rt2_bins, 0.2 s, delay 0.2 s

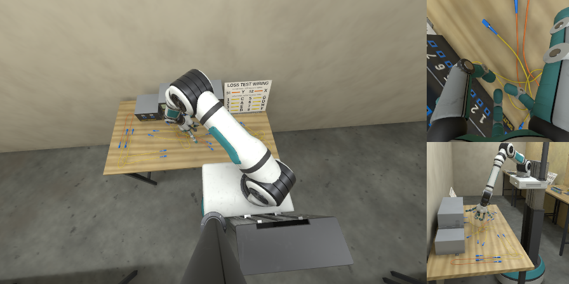R 528 292 75, 23 -34 -91, 14 94 -31, 24, tips 0 -20 133, 113 -37 129, 11 16 132, -11 16 132, -112 -36 130. Base. Camera 3 185 950, 41 -3 -91, -8 -100 0

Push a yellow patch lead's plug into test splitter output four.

0 133 131 121 149 136 91 216 128 128 128 128 128 128 128 128 128 128 128 128 128 128 128 128 128 128
